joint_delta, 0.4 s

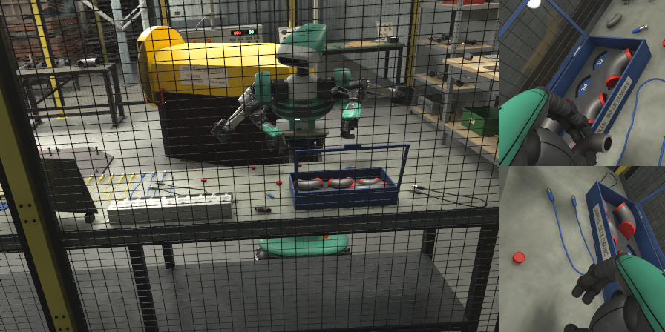R joints 38 44 -19 122 77 -90 -19, 429 -136 119, 0 1 -100, 39 92 1, 31, tips 15 24 124, 24 70 126, 6 70 125, -10 40 66, -21 39 60. L joints 83 66 -59 125 75 -77 32, 469 176 197, 1 0 -100, -91 42 -1, 14, tips 14 -32 124, 23 -60 125, 6 -61 125, -10 -43 56, -22 -42 51. Torso joints 240. Base. Camera 2202 -98 809, -91 -9 -40, -7 100 -6

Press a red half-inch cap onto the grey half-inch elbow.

R504497496499497499503501t500500500i500500500m500500500r499500500l500499500 L500503500501498500498486t503476490i498514495m499511495r500501500l500500500 B487466407
